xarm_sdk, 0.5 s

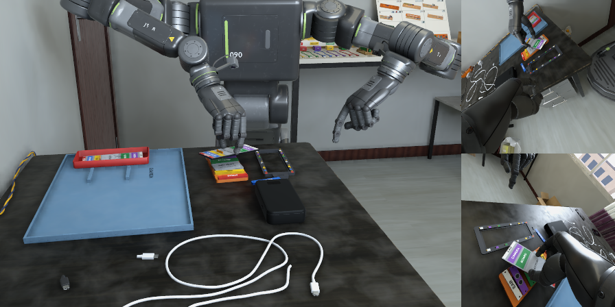R 481 -36 801, 2 1 -100, 71 70 2, 20, tips 15 21 125, 14 68 126, 7 45 63, -10 42 56, -22 42 51. L 464 265 822, -3 11 -99, -29 95 11, 0, tips 33 -77 94, 28 -109 121, 6 -41 64, -10 -37 59, -22 -37 55. Base. Camera 1502 31 1161, -94 -6 -35, -6 100 -1
right.set_servo_cartesian([480.7, -35.5, 800.5, 179.0, 0.6, 134.7])
right.set_gripper_position(179)
right.move_thumb(15.0, 21.5, 124.7)
right.move_index(14.5, 68.2, 125.8)
right.move_middle(6.9, 45.3, 62.8)
right.move_ring(-10.1, 42.2, 56.1)
right.move_little(-22.0, 42.0, 50.6)
left.set_servo_cartesian([464.0, 264.6, 821.9, 173.4, 0.4, -162.9])
left.set_gripper_position(0)
left.move_thumb(33.2, -77.4, 94.5)
left.move_index(28.4, -109.4, 121.3)
left.move_middle(5.6, -40.5, 64.2)
left.move_ring(-9.8, -37.2, 58.9)
left.move_little(-22.1, -37.5, 54.6)
base.move(0.0, 0.0, 0.0)

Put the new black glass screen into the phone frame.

right.set_servo_cartesian([471.9, 2.9, 802.1, 177.7, 1.1, 167.5])
right.set_gripper_position(43)
right.move_thumb(16.7, 43.6, 118.7)
right.move_index(17.8, 46.5, 118.9)
right.move_middle(6.9, 44.9, 63.2)
right.move_ring(-10.5, 41.7, 56.9)
right.move_little(-21.6, 42.1, 50.4)
left.set_servo_cartesian([463.8, 265.3, 821.9, 173.4, 0.4, -162.9])
left.move_thumb(33.3, -77.6, 94.4)
left.move_index(28.3, -109.5, 121.3)
left.move_middle(5.7, -40.3, 64.7)
left.move_ring(-9.7, -37.2, 59.5)
left.move_little(-21.6, -37.5, 54.6)
